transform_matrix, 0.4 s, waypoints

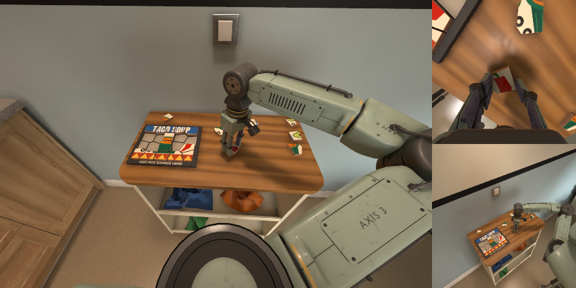R 623 -7 901, 0 0 -100, 72 -70 -1, 46. Base. Camera 234 9 1341, 66 8 -75, 12 -99 0
matrix: 0.696 0.718 -0.005 0.623 0.718 -0.696 0.005 -0.007 0.000 -0.006 -1.000 0.901; gripper: 0.046
base: 0.000 0.000 0.000

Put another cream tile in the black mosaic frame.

matrix: 0.933 0.359 -0.002 0.637 0.359 -0.933 0.007 0.061 0.001 -0.007 -1.000 0.915; gripper: 0.042
